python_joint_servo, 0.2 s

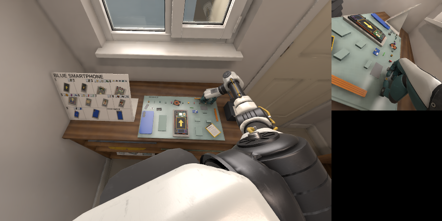R joints 20 45 56 83 -82 -90, 407 -487 16, 3 6 -100, 47 88 6, 5, tips 18 33 106, 18 61 107, 7 43 74, -10 40 66, -22 39 60. Torso joints 380. Base. Camera 64 -34 708, 49 -21 -85, -39 -92 0
arm.servo_j([0.350, 0.785, 0.983, 1.448, -1.436, -1.571])
arm.gripper.move(0.005)
arm.move_thumb(0.018, 0.033, 0.106)
arm.move_index(0.018, 0.061, 0.107)
arm.move_middle(0.007, 0.043, 0.074)
arm.move_ring(-0.010, 0.040, 0.066)
arm.move_little(-0.022, 0.039, 0.060)
torso.move(0.380)
base.move(0.000, 0.000, 0.000)

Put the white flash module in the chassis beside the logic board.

arm.servo_j([0.347, 0.786, 0.985, 1.452, -1.436, -1.571])
arm.move_thumb(0.018, 0.032, 0.106)
arm.move_index(0.018, 0.060, 0.108)
arm.move_middle(0.007, 0.043, 0.075)
arm.move_little(-0.021, 0.039, 0.060)
